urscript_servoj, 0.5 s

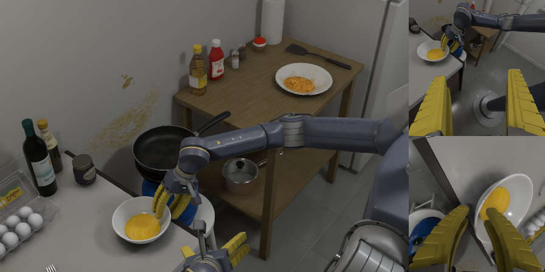R joints 62 14 -69 82 -145 84 -111, 682 60 44, 25 39 -89, 47 75 46, 35. L joints 16 47 18 143 -112 107 -23, 380 248 286, 32 -78 -54, -79 -54 30, 110. Camera -25 911 1298, 41 -64 -65, -85 -53 -1
servoj([1.0781, 0.2488, -1.1968, 1.4384, -2.5294, 1.4704, -1.9419]) # right
rq_move(175) # right
servoj([0.2725, 0.8124, 0.3147, 2.4922, -1.9587, 1.8675, -0.3955]) # left
rq_move(0) # left

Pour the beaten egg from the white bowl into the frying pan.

servoj([1.0625, 0.2267, -1.2001, 1.3989, -2.5358, 1.4415, -1.9484]) # right
rq_move(255) # right
